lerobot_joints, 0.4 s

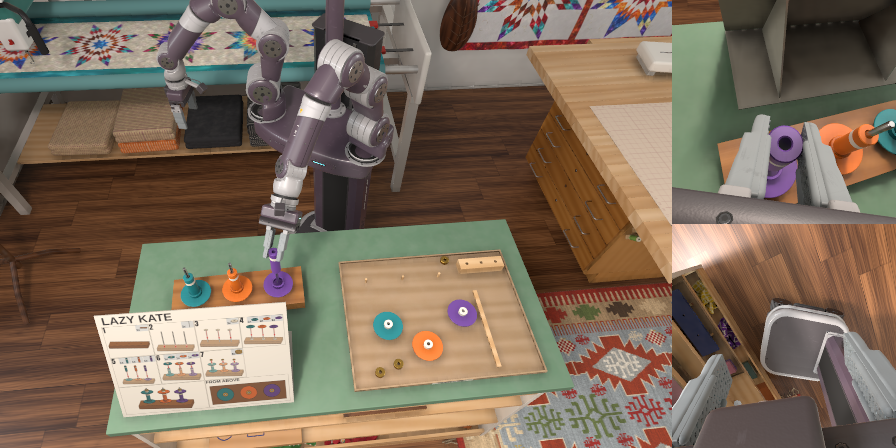R joints 58 -16 45 109 0 42 10, 205 -418 1030, 0 0 -100, -93 -38 0, 94. L joints -10 11 20 114 -114 18 -48, 538 169 1070, 69 16 -71, 24 -97 1, 25. Torso joints 732. Base. Camera 993 588 2021, -53 -28 -80, -50 87 2
{"right_j1.pos": 57.8, "right_j2.pos": -16.2, "right_j3.pos": 44.6, "right_j4.pos": 109.1, "right_j5.pos": -0.2, "right_j6.pos": 42.3, "right_j7.pos": 10.2, "right_grip.pos": 100, "left_j1.pos": -9.7, "left_j2.pos": 11.3, "left_j3.pos": 19.6, "left_j4.pos": 113.7, "left_j5.pos": -113.7, "left_j6.pos": 17.6, "left_j7.pos": -47.6, "left_grip.pos": 26, "t1.pos": 731.8, "forward.pos": 0.0, "left.pos": 0.0, "turn_left.pos": 0.0}

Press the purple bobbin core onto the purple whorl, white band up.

{"right_j1.pos": 57.8, "right_j2.pos": -16.2, "right_j3.pos": 44.6, "right_j4.pos": 109.1, "right_j5.pos": -0.2, "right_j6.pos": 42.3, "right_j7.pos": 10.2, "right_grip.pos": 100, "left_j1.pos": -10.3, "left_j2.pos": 11.6, "left_j3.pos": 35.7, "left_j4.pos": 105.4, "left_j5.pos": -132.1, "left_j6.pos": 22.4, "left_j7.pos": -27.6, "left_grip.pos": 0, "t1.pos": 731.8, "forward.pos": 0.1, "left.pos": 0.2, "turn_left.pos": 0.0}
